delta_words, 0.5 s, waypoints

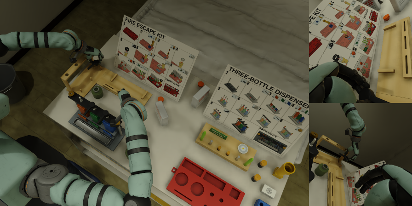R -123 929 475, -7 98 20, -31 -21 93, 36, tips 13 15 105, 20 63 105, 5 63 105. L -301 1073 782, -6 100 -1, -96 -6 -28, 17, tips 12 -23 104, 22 -51 106, 6 -54 105. Base. Camera 1192, 0 89 45, 100 0 0

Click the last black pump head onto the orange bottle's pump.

R right 0 open 1t500500500i500500501m500500500 L left 20 up 74 near 121 ccw 1 close 15t505470488i495517493m499514493
